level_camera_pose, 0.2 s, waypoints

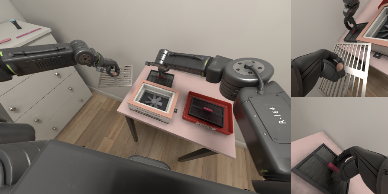R 101 472 510, 0 100 0, 32 0 95, 34, tips 13 16 105, 20 63 106, 5 62 106, -9 34 55, -19 34 49. L -174 409 437, 0 100 0, -62 0 -79, 10, tips 14 -30 103, 23 -55 105, 4 -51 105, -8 -36 47, -18 -35 43. Base. Camera 1325, 0 82 57, 100 0 0
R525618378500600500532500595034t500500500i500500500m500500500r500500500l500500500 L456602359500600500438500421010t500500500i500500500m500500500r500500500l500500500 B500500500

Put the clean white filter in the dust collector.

R525619378500600500532500595026t500505500i500494500m500495500l501499501 L457602359500600500438500421000t500496499i498505499m501501499
